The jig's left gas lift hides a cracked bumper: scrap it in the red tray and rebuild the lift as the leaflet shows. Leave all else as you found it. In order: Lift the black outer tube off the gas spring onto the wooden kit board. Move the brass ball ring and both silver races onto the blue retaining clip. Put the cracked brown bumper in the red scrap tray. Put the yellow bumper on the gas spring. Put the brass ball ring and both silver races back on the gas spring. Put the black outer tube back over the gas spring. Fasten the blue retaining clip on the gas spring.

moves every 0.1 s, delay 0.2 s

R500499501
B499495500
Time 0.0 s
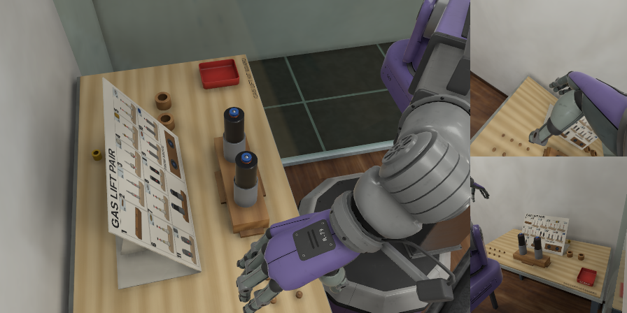C553 R519629296500600500402500481093t515490622i521603619m504605623r487605619l472601598e557587327

B496483500
B492468500
B489456500
B488449500
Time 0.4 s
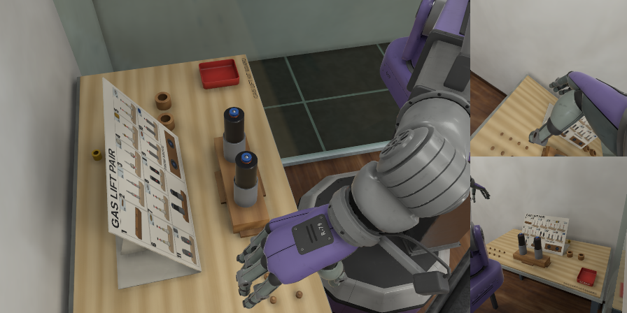C553 R519630300500600501402500481093t515490622i521603619m504605623r487605619l472601598e557587330

B488450500
B489457500
B492470501
B497486501
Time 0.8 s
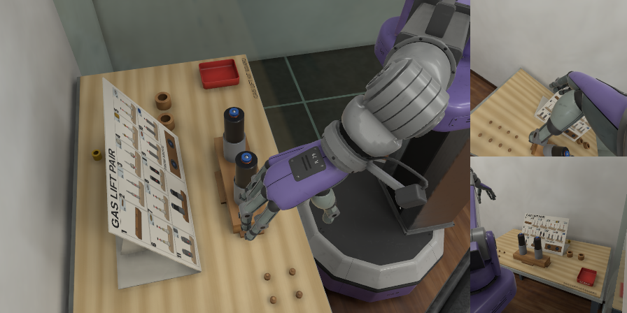C553 R520629323500600500402500481093t515490622i521603619m504605623r487605619l472601598e558587350

hold
hold
hold
hold
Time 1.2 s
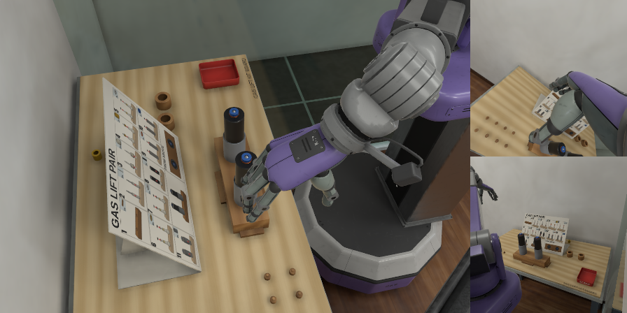C553 R520629328500600500402500480093t515490622i521603619m504605623r487605619l472601598e558587358

hold
hold
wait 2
Ri501500500r500495501l500499500
Rm501500500r500474502l501486506
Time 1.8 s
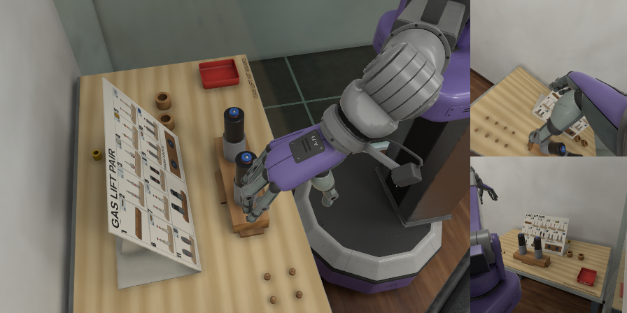C553 R520629328500600500402500480093t515490622i521603619m504605623r487605619l472601598e558587358

Ri502500500m502500500r501442488l504458504
Rm502500500r503436465l508440486
Rr504454461l509447469
Rr503480469l507470469
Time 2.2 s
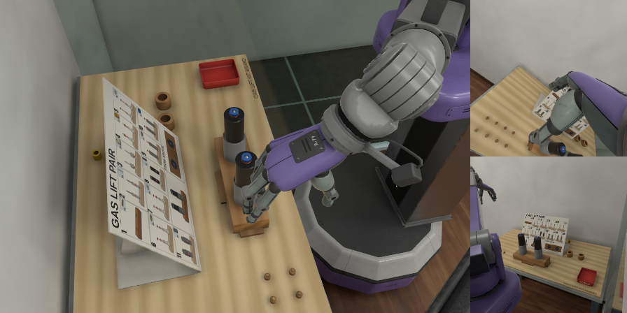C553 R520629328500600500402500480093t515490622i523603619m505605623r487564618l473575606e558587358

hold
Rr500499495
R500501504500499500500t500503500i500498501m500497500r500499496l501499497
R499505509500496500500t500507500i500494502m500493500
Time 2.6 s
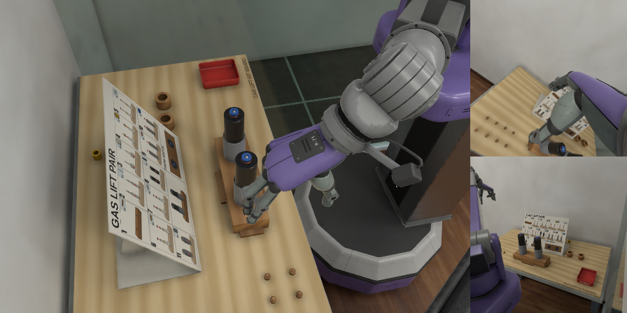C553 R520629328500600500402500480093t515490622i523603619m506605623r491532581l481533574e558587358

R497511517500492500500t500510500i500491503m500490500
R494518527500486500500t500511500i500490503m500489500r500500499
R493525535500482500500t500511500i500490502m500489500
R492529539500480500500t500509500i500496501m500495500r500500499l501500499
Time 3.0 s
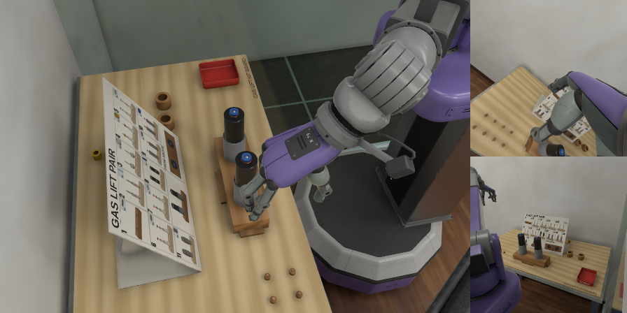C553 R520632331500600500403500475087t515496622i523598621m506599623r491531578l481532571e558589362

R492531540499480500500t500499500i501500500m501500500r500500499l501500500
R492532540499480500500t500499500i500499500m500499500r500500499
R492531540500480500500t500504500i500494501m500495500l501500500
R492529540500480500500t501523498i499485501m500486499r500499496l501500497
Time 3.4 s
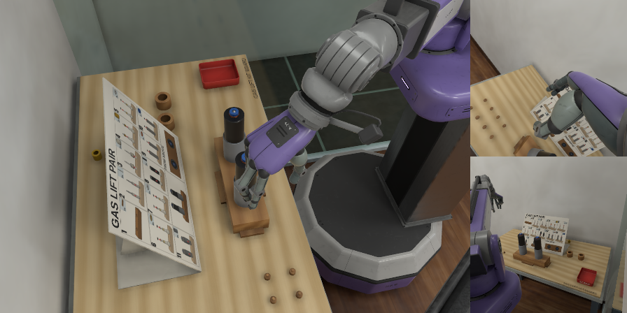C553 R516645347500600500415500448071t515505622i524591622m506591623r491531578l481532571e553599381

R492527540500480500500t500501500i500499500m500499500r500500501l501501500
R492525539500480500500t500496500r500500501
R492523539500480500500
R491524540500479500500
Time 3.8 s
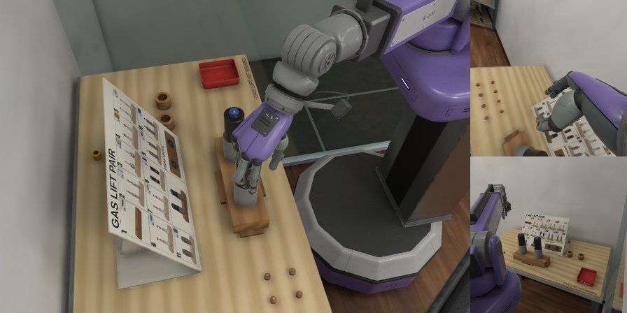C553 R513656362500600500432500426053t516515622i523583623m506583623r491531577l482532569e548610400

R492523539500479500500l500500501
R492524539500480500500
R492524539500481500500
R492523537500481500500
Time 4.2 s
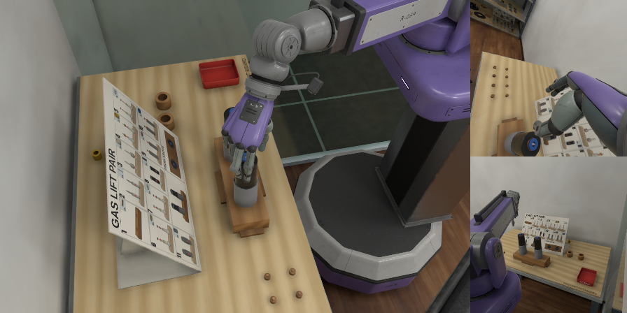C553 R509665375500600500453499412065t515507622i524588623m506588623r491531578l482533570e540618416

R494521531501484499500
R496516521501489499500
R498511511501495500500
hold
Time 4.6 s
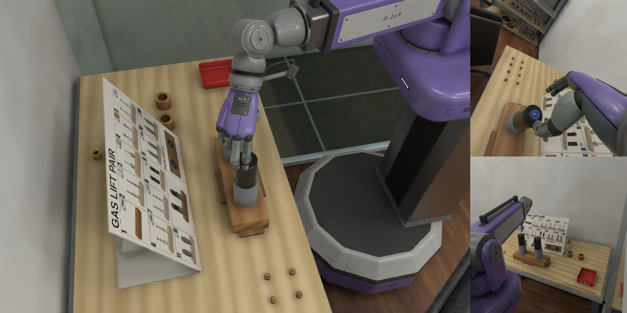C553 R506676390500600500479500402066t515507622i524588623m506588623r491531578l481532571e532626429

hold
R501499501500500500500
hold
hold
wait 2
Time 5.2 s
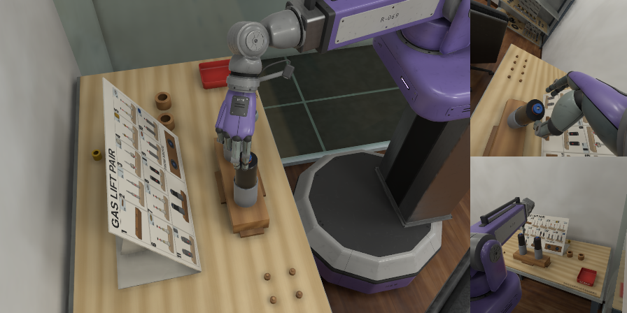C553 R506678392500600500481500402066t515507622i524588623m506588623r491531578l481532571e530628430

hold
hold
R500499502
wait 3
R503507502
R505516503
R504525502
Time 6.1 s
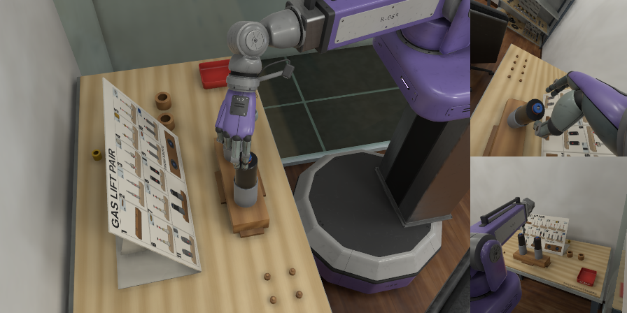C553 R506678392500600500481500402066t515507622i524588623m506588623r491531578l481532571e530628431

R502529501
R501524501
R501516501
R500507501
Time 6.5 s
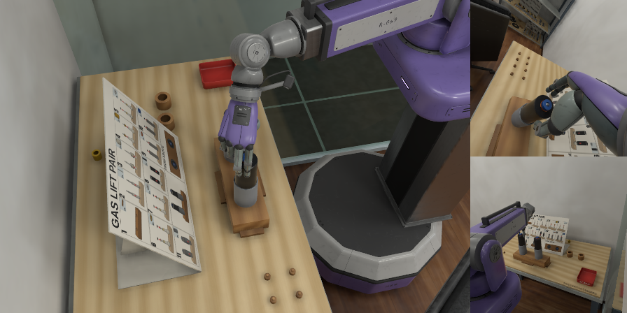C553 R507685392500600500481500402066t515507622i524588623m506588623r491531578l481532571e531635431

hold
hold
hold
Rt500504500i500496500m500497500
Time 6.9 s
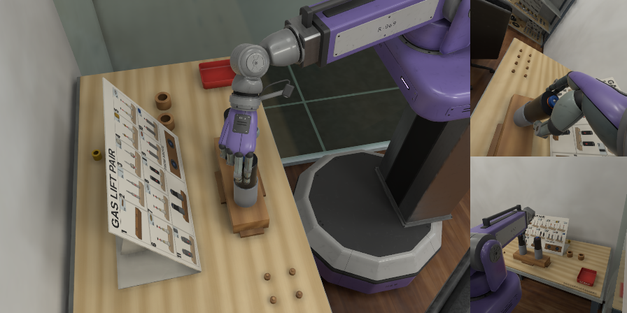C553 R507691392500600500481500402066t515507622i524588623m506588623r491531578l481532571e531639431

Rt500507500i500492500m500493500
Rt500510500i500489500m500490500
Rt500510500i500489500m500489500
Ri500489500m500489500
Rt500498500i500494500m500488500
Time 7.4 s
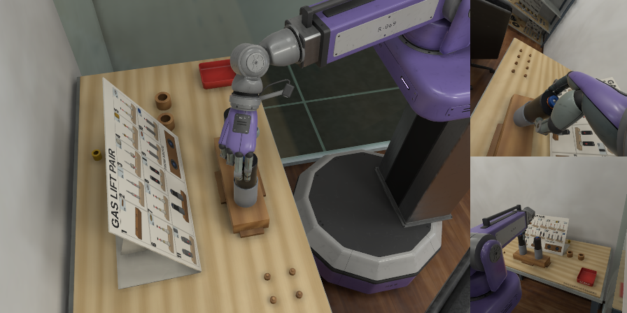C553 R507691392500600500481500402050t515515622i524579623m506580623r491531578l481532571e531639431

Rt500502499i500497500m500497499r500500499l501500500
Rt502523494i499490498m500491496r500499496l501499497
R501499501501500500500t504541486i498484496m499485493l502499496
R501499499502500500500t504542484i498479495m499481492r500499496
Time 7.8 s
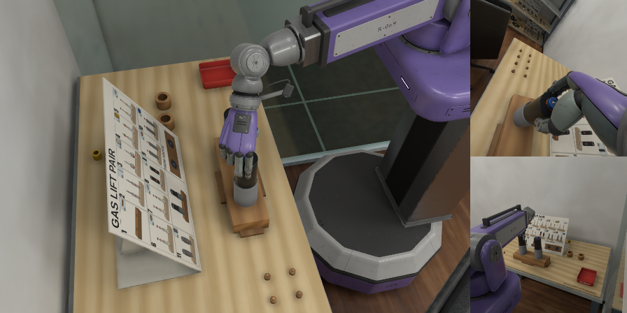C553 R507691392500600500481500402045t515513622i524574623m506574623r491531578l482532570e531639431

R501498496503500500500t504542483i497474494m499476491r500499496l502500496
R500497494504500500500t504543483r500499496l502500496
R500497494504500500500t504543482r500499496
R500498495504500500500m500477492r500499496l501499496
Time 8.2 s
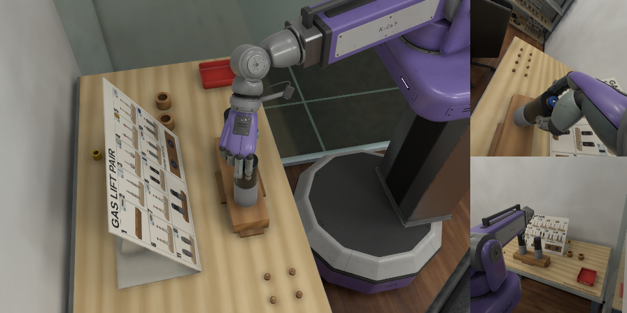C553 R507691391500600503481503402042t515517622i524574623m506573622r492530574l483531565e531638429

R501497496503500500500
R501495497t505545481i498476494m499478492r500499496l500499496
R501494498501500500500t505544481r500499496l500500497
R501492498501500500500
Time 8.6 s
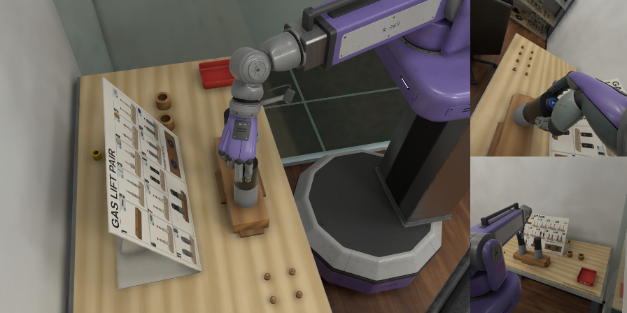C553 R507691389500600508481508402042t515516622i523572623m507572623r492529571l484531561e531637425

R501491500499500500500t505545481m500479492r500500496l500501498
R501491505496500500500t505546480i497478494
R501494509494500500500
R501496511493500500500i497477494r500500497
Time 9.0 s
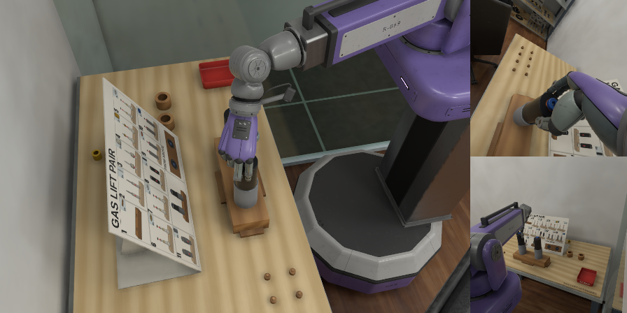C553 R507689389500600509481509402041t515515622i524572623m505571623r492528567l483531558e531636425

R501496509495500500500
R501496505t505544481
hold
R500497502
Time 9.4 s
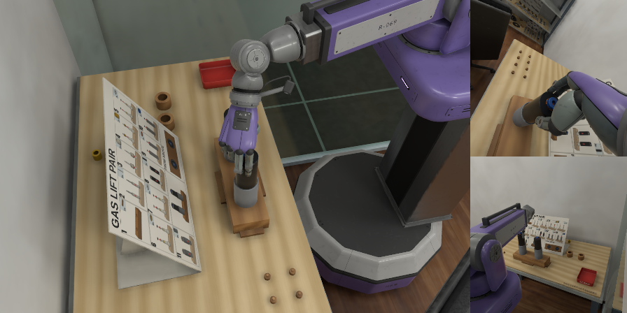C553 R507688392500600501482501402041t515516622i524573623m505572623r492528565l483531556e531636430

hold
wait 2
R501492501
R501483501
R501469501
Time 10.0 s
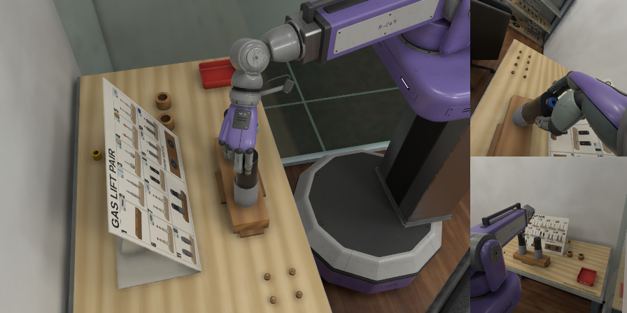C553 R507688392500600501481501402041t515516622i524573623m505572623r492528564l483531556e531636431

R500457501
R500449501
R500447501499500500500
R501446501
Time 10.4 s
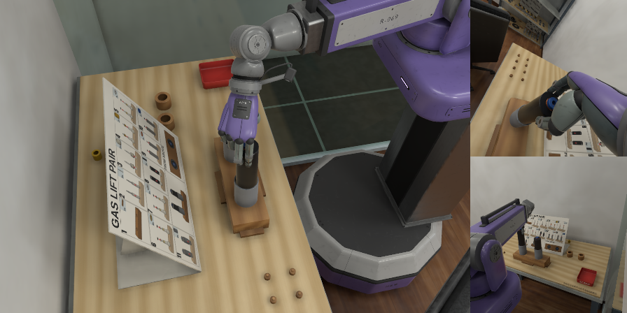C553 R507678392500600501481501402041t515516622i524573623m505572623r492528564l483531556e531628431

R501447502
R501454502
R501462500
R502471490
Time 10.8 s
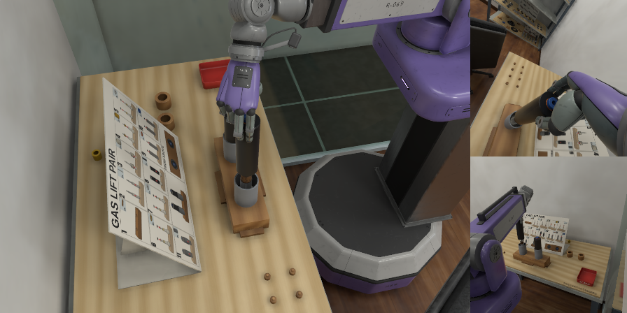C553 R507657392500600500481500402041t515516622i524573623m505572623r492528564l483531556e531611431

R504479479
R506494467
R508510461
R508528461
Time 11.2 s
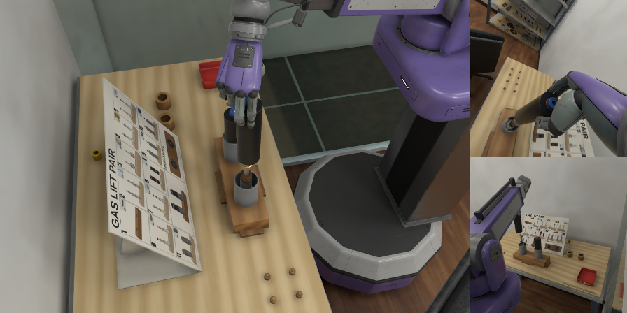C553 R508645388500600500481500402041t515516622i524573623m505572623r492528564l483531556e531602427

R507541465
R506550470
R506552474
R505553477
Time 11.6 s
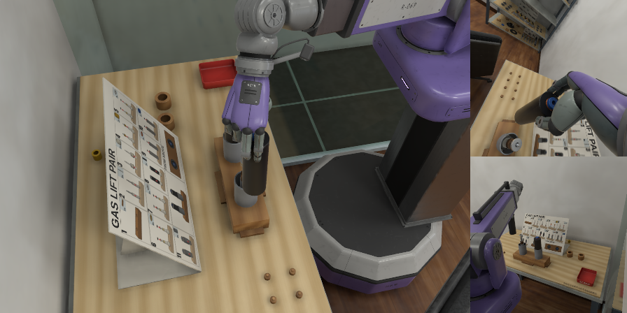C553 R511655373500600500482501402041t515516622i524573623m505572623r492528564l483531556e533609415

R505554479
R504555483
R504555488
R502548494
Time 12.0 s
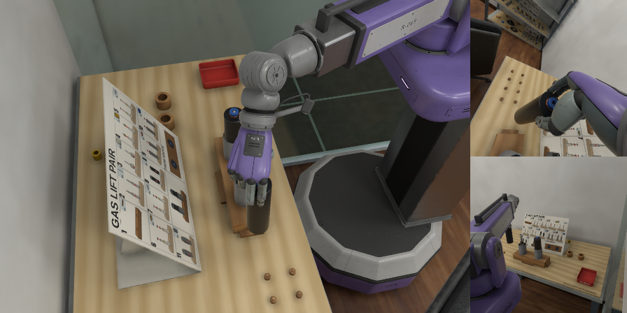C553 R512676363500600500482500402041t515516622i524573623m505572623r492528564l483531556e534627406

R501539499
R501527501
R501518502
R501510502
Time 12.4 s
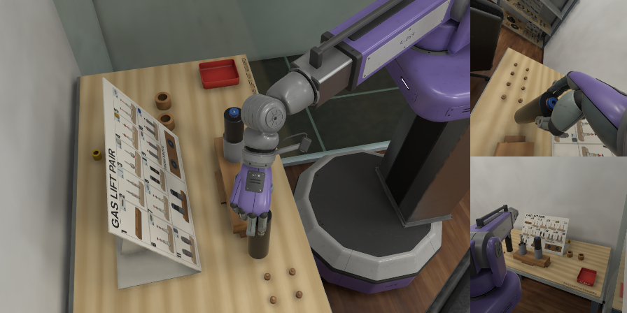C553 R513697359500600500482500402041t515516622i524573623m505572623r492528564l483531556e534643403

R500505501
R501502501
hold
hold
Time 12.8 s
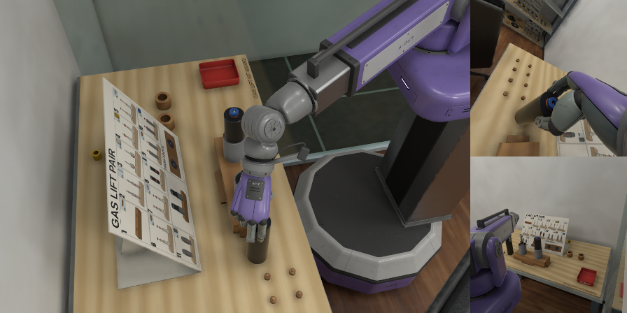C553 R513702359500600500482500402041t515516622i524573623m505572623r492528564l483531556e534648403

hold
R500500501t502535489i498481496m500483494
Rt500513498i499494499m500494498r500500499
Rt500499500i500501500m500501500r500500499
Rr499500500
Rt500499500i500501500r499500500
Rm500501500r500500499
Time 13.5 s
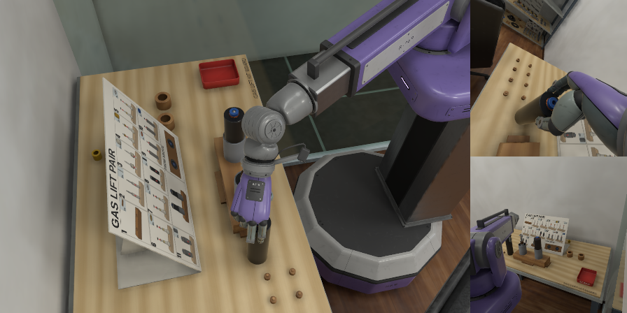C553 R513703359500600500481500402044t515515622i524574623m505573623r492528564l483531556e534649403

Rt500498500i500502500m500503500r500500499
R500498501t500496499i500506499m500506499r500500503l500499504
R500493501i500510499m501509499l500500505
R500486501i499511500r500502508l500501510
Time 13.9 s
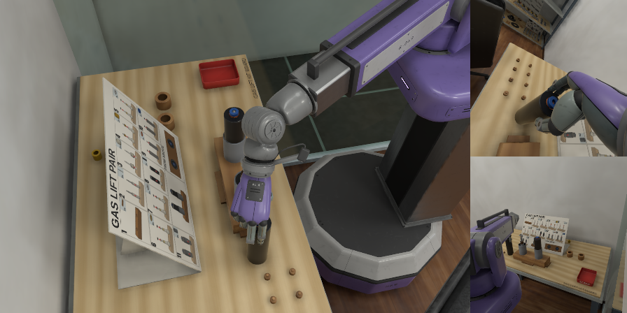C553 R513703359500600500482500402049t515513622i524577623m505576624r492528565l483531556e534649403

R501475501i500505500r500501506l500501506
R500465503t500501500i500499500
R499457510r500501503l500500505
R497454520r499502504l500501506
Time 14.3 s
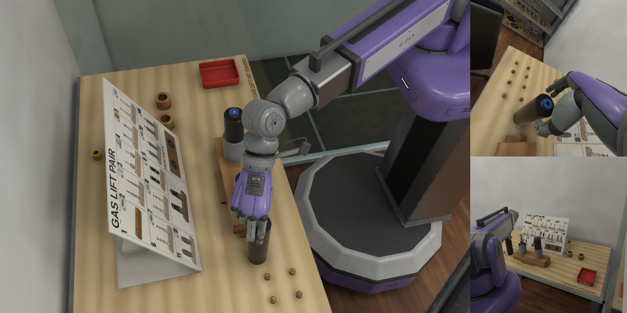C553 R513696359500600500481500402061t515510621i524587623m506584623r492529573l482531564e534645403

R495455531499500500500r500501503l500500504
R493459540r500501502l500501502
R492468546499500500500l500501502
R492477550
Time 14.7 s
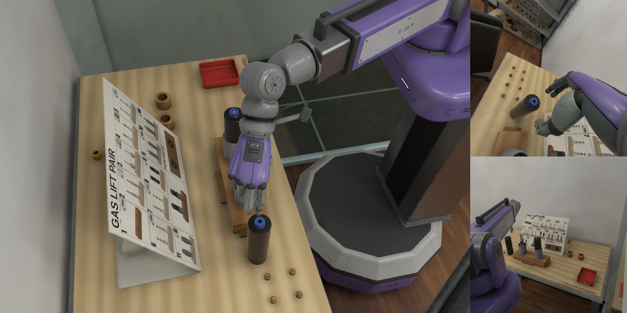C553 R512679368500600499481499402059t515511621i524584623m506585623r492531577l482532569e534631409

R492494551499500500500
R492509547
R494518533
R497517517
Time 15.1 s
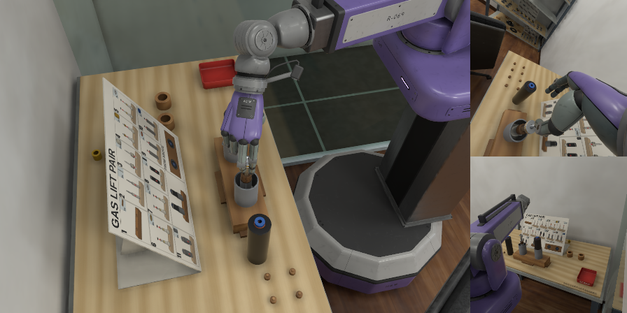C553 R508672386499600497481497402059t515511621i524584623m506585623r492531578l482532570e533624425

R500511506
hold
hold
hold
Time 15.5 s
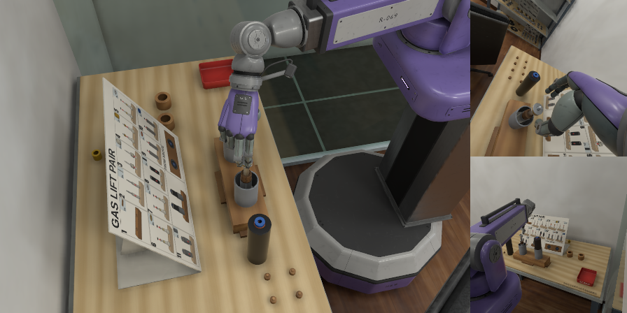C553 R507678393500600497481497402059t515511621i524584623m506585623r492531578l482532570e532629432

R500499501
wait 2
R501505501t500502500i500493500m500497500
R501512500t500505500i500492500m500493500
R501519500t500508500m500490500
R501521500t500509500i500495500m500495500
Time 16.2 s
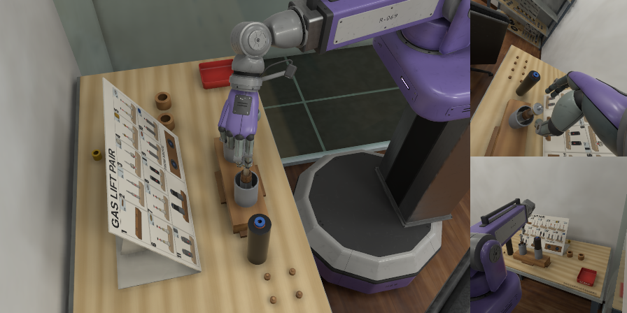C553 R507678393500600498481498402058t515511621i524584623m506584623r492531578l482532570e532630432

R500517501i500496500m500496500
R500512501t501500500
R500505501t501513497i499491499m500491498r500499496l501499498
Rt500496500i500500501m500499500r499500500l500500501
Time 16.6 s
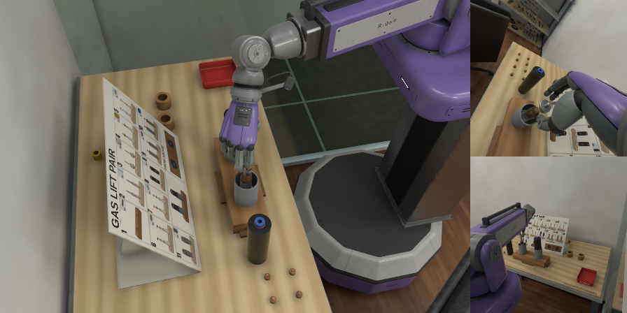C553 R507687392500600498481498402040t515520622i524575623m506576623r492531578l482532570e532636432

Rt499499501l500500501
Rt499496501
Rt500500501i500501500
Rt500503500i500492499m500497500
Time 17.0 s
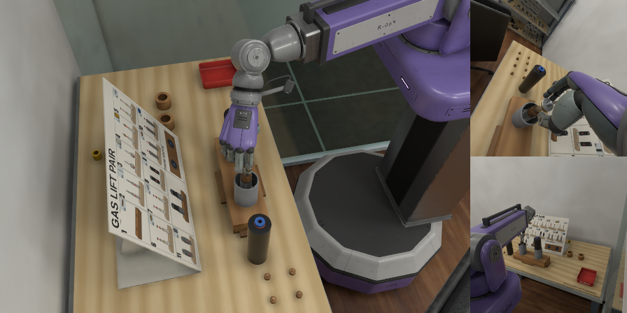C553 R507688392500600498481498402032t516524621i523571623m506571622r491531577l482532570e532637432

Rt500505500i500490499m500493500
Rt500505500m500491500
Rt500505500m500496500
Rt500504500i500499500m500496500
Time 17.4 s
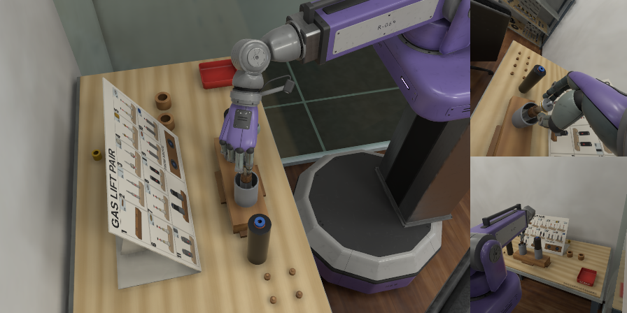C553 R507688392500600498481498402029t515524622i524566623m506569623r491531578l481532571e532637432

Rt500500499i500501500m500501500
Rt500503499i499498500m500498500r500499497l501500498
Rr501499496l502500497
Rt500504500l502499496
Rt500504499m500498499r500499496l501499496
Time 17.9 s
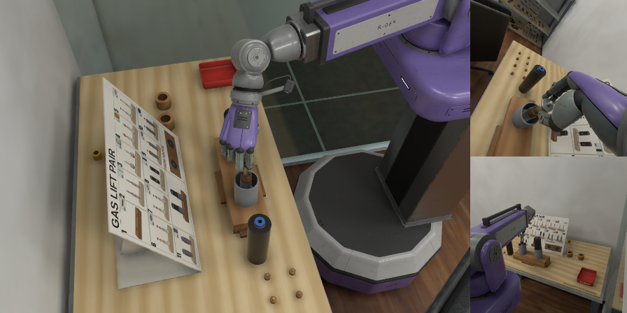C553 R507688392500600498481498402024t515526622i524565623m506566623r491531578l481532570e532637432

R500498501t500505499i500497499r500499496
R500495501m500497499r500499496l501500498
R501492501r500500497
R501490501r500500497
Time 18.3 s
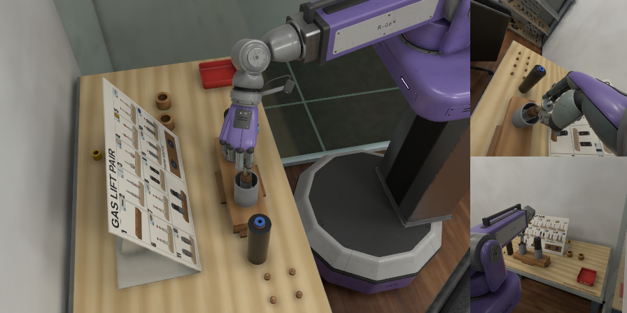C553 R507688392500600498481498402023t515527622i523565623m506565623r492530574l483531566e532637432

R500491501
hold
hold
hold
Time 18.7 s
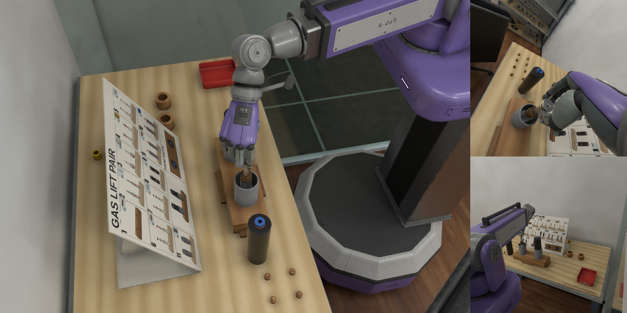C553 R507685392500600498481498402022t515527622i524564623m506564622r492530571l483531564e532635432

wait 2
R501496501
R501493501
R500488501
R500484500
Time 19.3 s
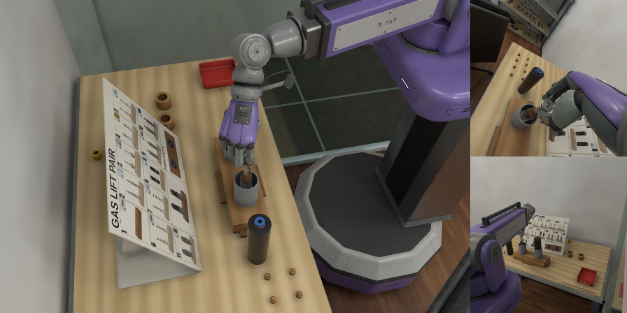C553 R507685392500600498481498402022t515527622i524564623m506564622r492530571l483531564e532634432

R502477490
R505474478
R508482464
R509496454
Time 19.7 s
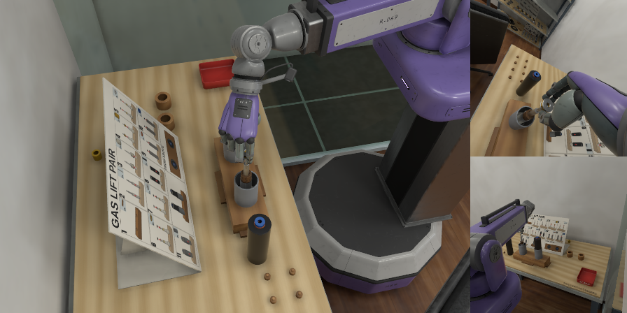C553 R508679391500600498481498402022t515527622i524564623m506564622r492530571l483531564e532629431

R509512451
R509523453
R508532459
R507536466
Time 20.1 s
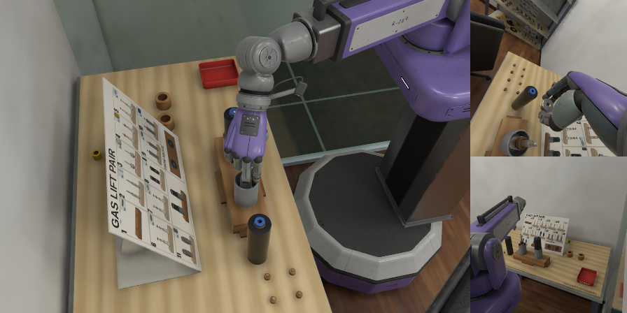C553 R511676374500600498481498402022t515527622i524564623m506564622r492530571l483531564e534627417

R505533479
R503527491
R501518498t501505499i500498500r500500497l501500499
R500509500
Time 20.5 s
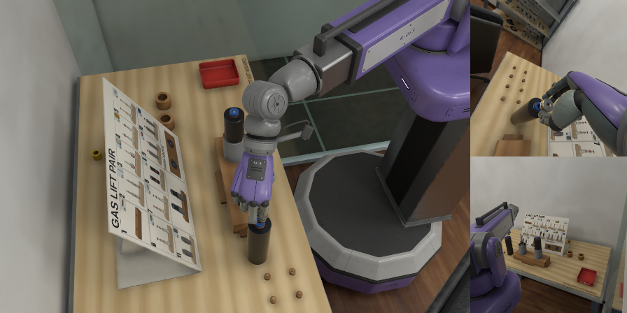C553 R513688361500600498481498402022t515527622i524564623m506564622r492530571l483531564e535638405

R501503501
hold
hold
hold
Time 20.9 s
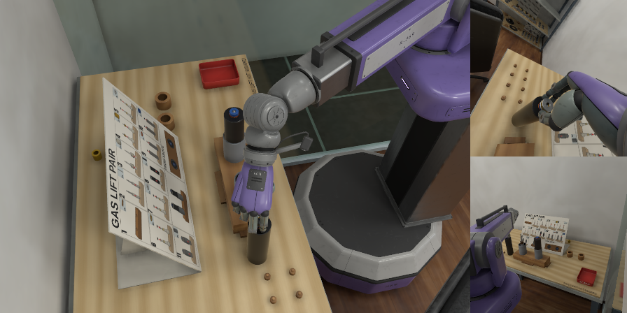C553 R514695359500600498481498402022t515528622i524564623m506564623r492530570l483531562e535642404

R500500501t500503499m500499500r500500499l500500501
Rt500501500i500499500r499500500
Rt500499500i500501500m500501500r499500500l501500500
Rr501500500l501500500
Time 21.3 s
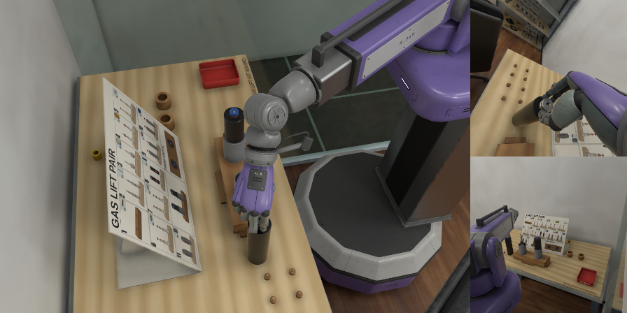C553 R514695359500600498481498402022t515528622i524564623m506565623r492530570l483531562e535643404

R500499501t500499500i500501500m500501500r501500500
Rt500499500i500502500m500501500
Rt500497500i500503500m500503500
Rt500494500i500508500m500508500r499500502l500500502
R500496501t500494500i500508500m500508500r499501503
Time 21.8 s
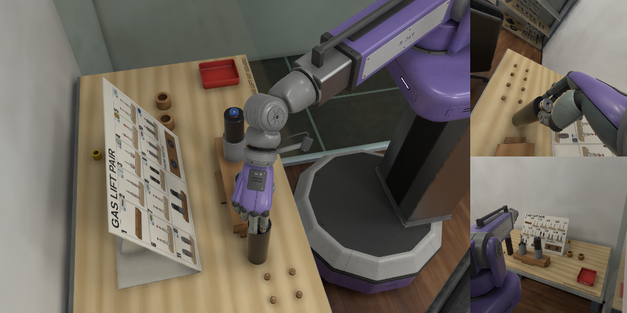C553 R514695359500600498481498402025t515526622i524566623m506566623r493530570l483531562e535643404

R500493501t500496500m500506500l500500502
R501488501r499501503l500500502
R500482503r499501503l500500502
R498471512l500501503
